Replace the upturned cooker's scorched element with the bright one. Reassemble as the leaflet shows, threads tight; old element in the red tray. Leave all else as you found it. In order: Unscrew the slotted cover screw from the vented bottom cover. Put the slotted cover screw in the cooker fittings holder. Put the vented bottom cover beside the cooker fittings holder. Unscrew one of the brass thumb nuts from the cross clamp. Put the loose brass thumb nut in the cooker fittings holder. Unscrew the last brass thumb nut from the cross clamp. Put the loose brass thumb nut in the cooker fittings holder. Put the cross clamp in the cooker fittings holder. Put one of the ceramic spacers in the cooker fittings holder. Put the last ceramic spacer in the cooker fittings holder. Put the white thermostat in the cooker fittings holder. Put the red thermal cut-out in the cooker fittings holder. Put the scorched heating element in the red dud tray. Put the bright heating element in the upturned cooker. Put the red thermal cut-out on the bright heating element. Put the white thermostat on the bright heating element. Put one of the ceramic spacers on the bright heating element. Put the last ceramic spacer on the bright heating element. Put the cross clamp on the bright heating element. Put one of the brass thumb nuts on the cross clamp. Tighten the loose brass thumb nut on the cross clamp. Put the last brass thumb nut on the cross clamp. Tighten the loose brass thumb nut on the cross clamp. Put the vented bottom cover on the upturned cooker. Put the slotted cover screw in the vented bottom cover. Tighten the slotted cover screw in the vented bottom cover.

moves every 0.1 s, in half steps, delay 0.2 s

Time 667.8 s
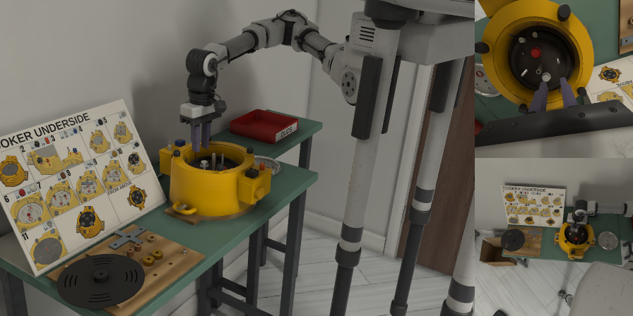C524 R481639569499600500442500418025e543566633

hold
hold
hold
hold
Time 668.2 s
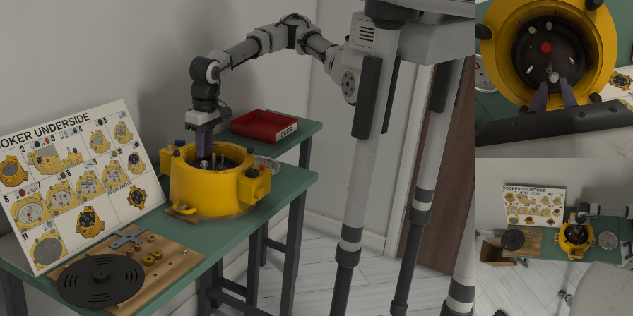C524 R482643570500600501445500416025e543568634

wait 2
R500516500
R500532500
R498536501
R501530502
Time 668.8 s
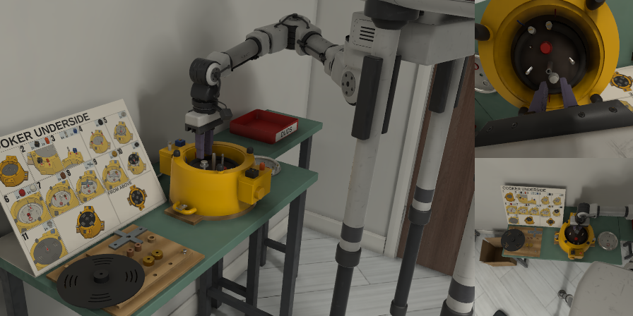C524 R482646570500600501445500416025e543570634

R500518500
hold
hold
R500500500499500498474
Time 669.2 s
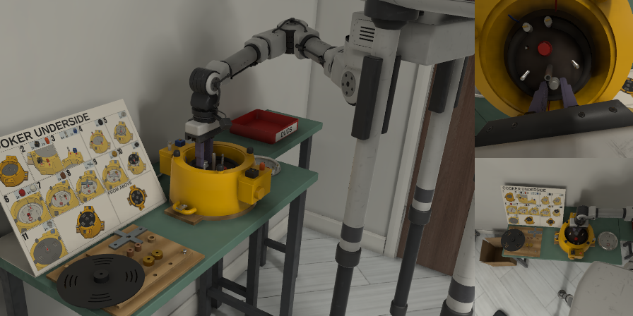C524 R481651570500600501445500416025e542572634

hold
hold
hold
hold
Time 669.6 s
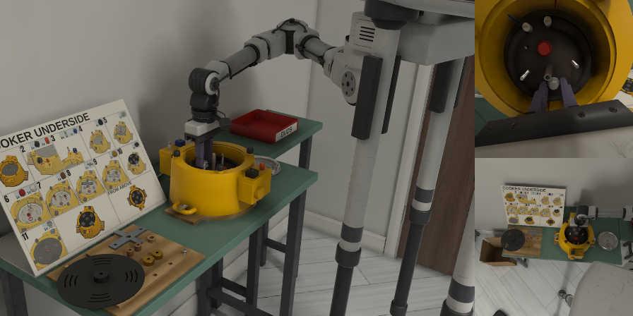C524 R481651570501600500445500416025e542572634

hold
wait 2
R500476500
R500452496
R494434476
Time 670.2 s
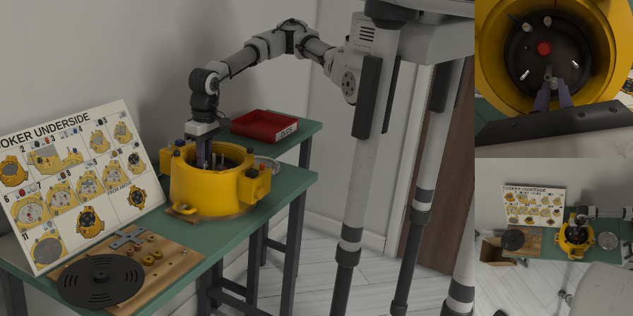C524 R482650570501600500445500416016e542571634

R488430450
R478446416
R473474391
R470498377499500503500
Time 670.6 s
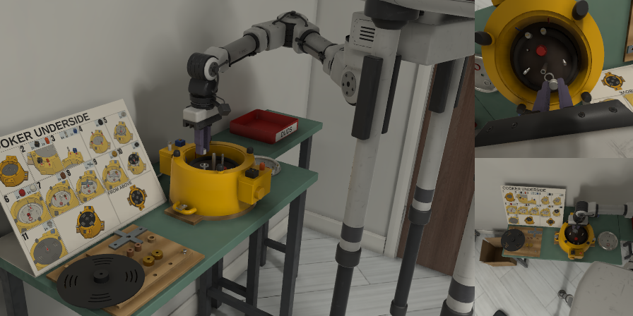C524 R480637563500600500445500416016e536564629

R469512375
R467520376
R467524376
R469532380
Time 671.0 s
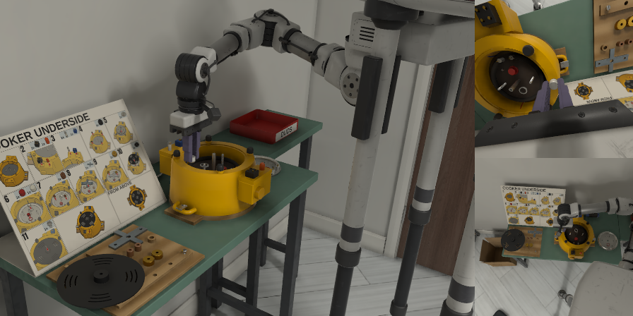C524 R473637538500600500445500416016e516565612

R470540384
R473562398
R477584414
R483600441
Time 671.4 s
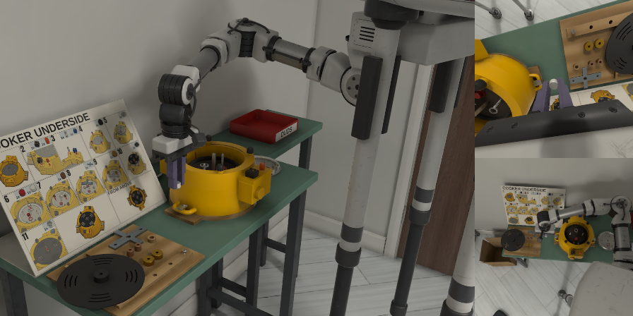C524 R467644513500600501445501416016e501571592

R488604466498500501500
R494586485
R498560497
R498536501
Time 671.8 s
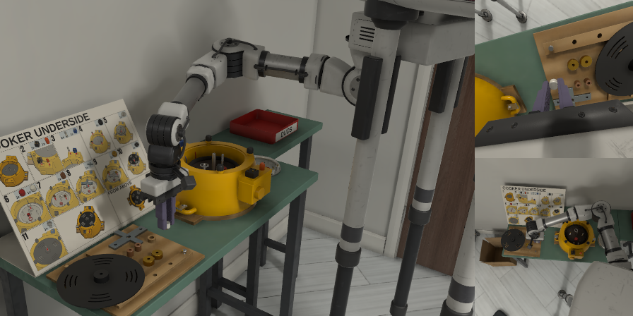C524 R464665502500600500445501416016e496582582

R499524503
hold
hold
R500506500500500500510
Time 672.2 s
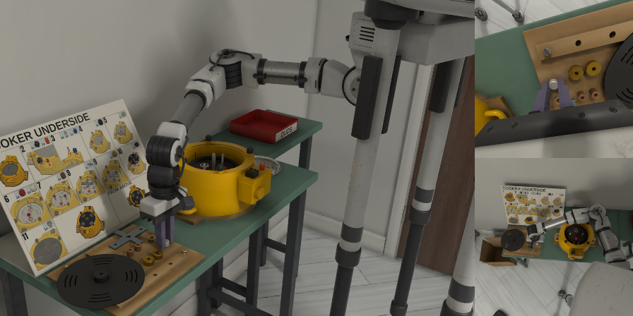C524 R464672502500600500445500416016e496585581

hold
hold
hold
hold
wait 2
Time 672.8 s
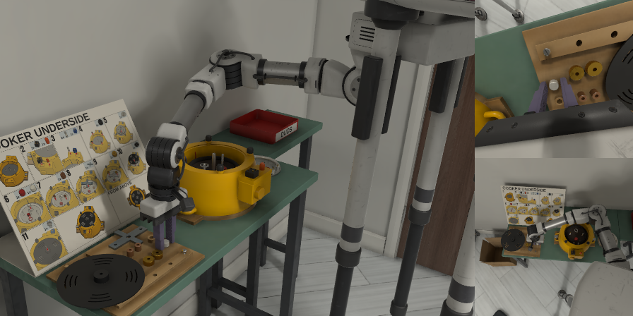C524 R464673502500600500445500416026e496586581

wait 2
R501476502
R504450503
R508420509
R513400523
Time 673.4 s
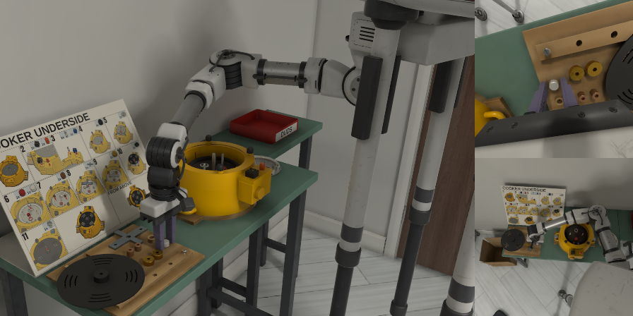C524 R464669502500600500445500416026e496583582

R524396546
R536406569
R549428592
R554448605
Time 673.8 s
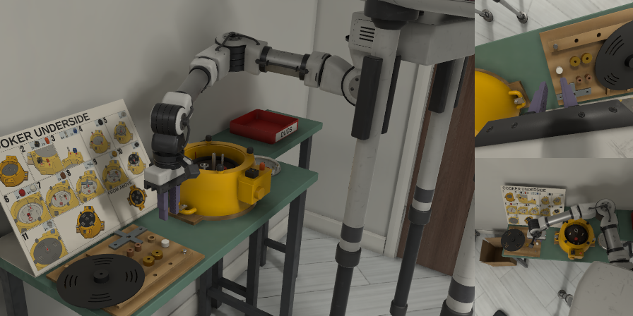C524 R467649508499600500445499416026e501571593

R559466614501500497500
R560476615
R561482617
R561488617
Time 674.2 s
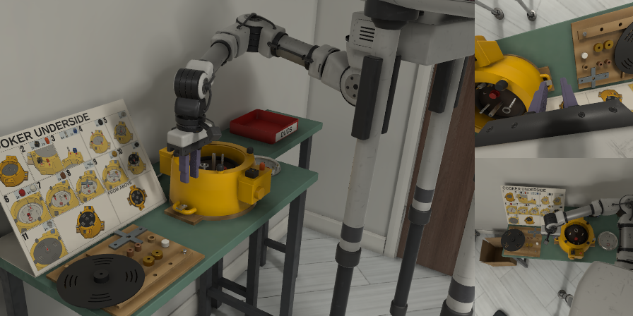C524 R477639527499600499445499416026e513565609

R559502614
R554518605
R537534574
R520542539
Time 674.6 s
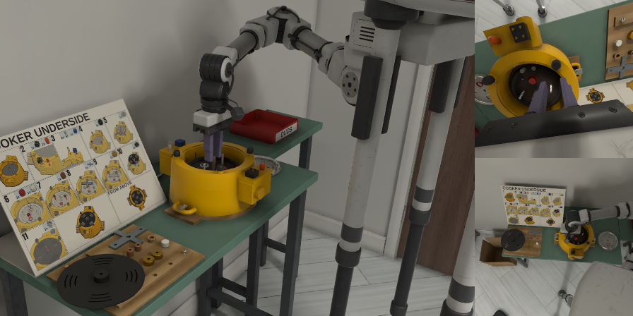C524 R491637554499600499445499416026e541563631

R507530512
R502512503502500499500
hold
hold
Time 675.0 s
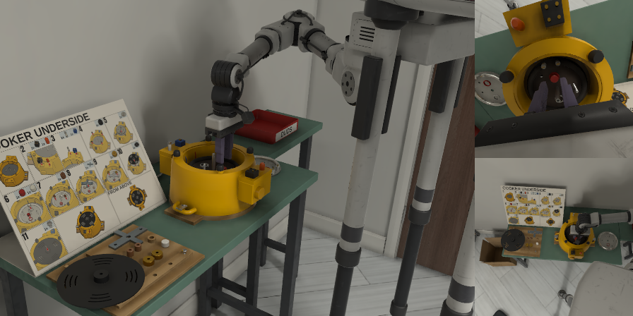C524 R495643561500600499445499416026e546566634

hold
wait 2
R497514499
R497530499
R497536499
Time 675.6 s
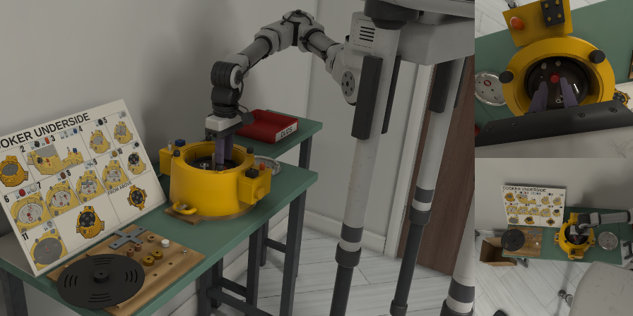C524 R495643562500600500445500416026e545566634

R500530500
R500516500
hold
hold
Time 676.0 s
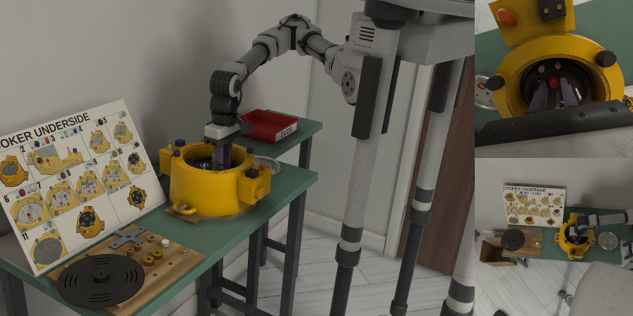C524 R495650561500600500445500416026e544569634

R500500500500500500474
hold
hold
hold
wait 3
